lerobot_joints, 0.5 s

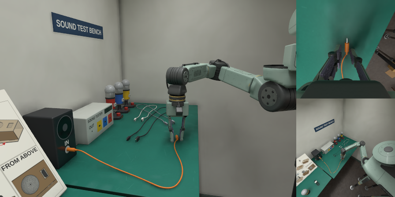R joints 48 100 -83 129 102 -89 146, 574 112 818, 0 0 -100, -90 -44 0, 25. Torso joints 578. Base. Camera 314 828 1145, 47 -86 -22, -88 -48 -1
{"j1.pos": 47.8, "j2.pos": 99.8, "j3.pos": -82.9, "j4.pos": 129.2, "j5.pos": 102.0, "j6.pos": -89.4, "j7.pos": 145.9, "grip.pos": 21, "t1.pos": 577.8, "forward.pos": 0.0, "left.pos": 0.0, "turn_left.pos": 0.0}

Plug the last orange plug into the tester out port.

{"j1.pos": 47.6, "j2.pos": 99.8, "j3.pos": -82.8, "j4.pos": 128.9, "j5.pos": 102.1, "j6.pos": -89.5, "j7.pos": 145.8, "grip.pos": 0, "t1.pos": 577.7, "forward.pos": 0.0, "left.pos": -0.1, "turn_left.pos": 0.0}
